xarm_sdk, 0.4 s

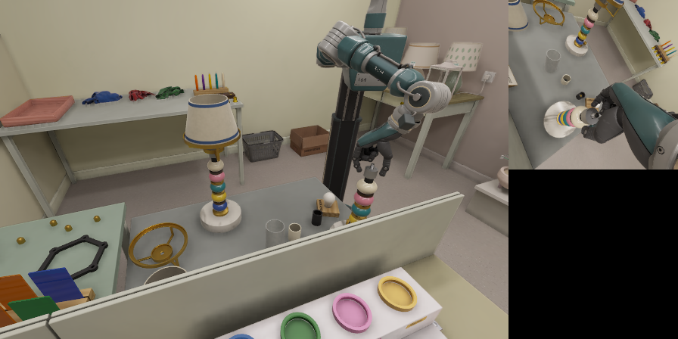R 637 -111 294, 8 14 -99, -53 -83 -16, 29, tips 15 16 125, 15 77 125, 6 44 74, -10 40 65, -22 39 59. Base. Camera 1259 -374 659, -85 -9 -52, -9 100 -1
arm.set_servo_cartesian([637.2, -110.9, 294.4, -170.8, 0.7, -32.6])
arm.set_gripper_position(256)
arm.move_thumb(15.2, 16.3, 124.6)
arm.move_index(15.2, 76.6, 125.4)
arm.move_middle(5.9, 43.8, 73.8)
arm.move_ring(-9.7, 40.2, 65.5)
arm.move_little(-21.6, 38.9, 59.5)
base.move(0.0, 0.0, 0.0)

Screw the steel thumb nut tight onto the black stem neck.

arm.set_servo_cartesian([638.4, -109.7, 294.4, -170.8, 0.5, 20.8])
arm.move_thumb(15.2, 16.4, 124.6)
arm.move_index(15.1, 76.5, 125.4)
arm.move_middle(5.8, 44.0, 73.8)
arm.move_ring(-9.7, 40.3, 65.6)
arm.move_little(-21.3, 38.9, 59.4)
